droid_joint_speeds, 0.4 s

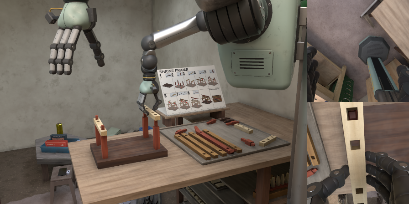R joints 95 42 -113 90 -68 4 91, 565 -270 195, 2 2 -100, 67 74 3, 21, tips 0 -20 144, 23 18 147, 0 18 146, -23 18 147. L joints -15 138 28 121 -67 41 -121, 429 316 485, 0 0 -100, 0 -100 0, 126, tips 0 76 145, 23 -74 147, 0 -74 147, -23 -74 147. Torso joints 926. Base. Camera -62 863 559, 46 -86 -24, -89 -46 -3

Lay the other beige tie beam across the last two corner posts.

[-0.04, -0.01, -0.01, -0.03, 0.04, -0.02, -0.02, 0.95, 0.000, 0.000, 0.000, 0.000, 0.000, 0.000, 0.000, 0.000, 0.000, 0.000, 0.000, 0.000, 0.00, 0.00, 0.00, 0.00, 0.00, 0.00, 0.00, 0.00, 0.000, 0.000, 0.000, 0.000, 0.000, 0.000, 0.000, 0.000, 0.000, 0.000, 0.000, 0.000, 0.000, 0.000, 0.000, 0.000]
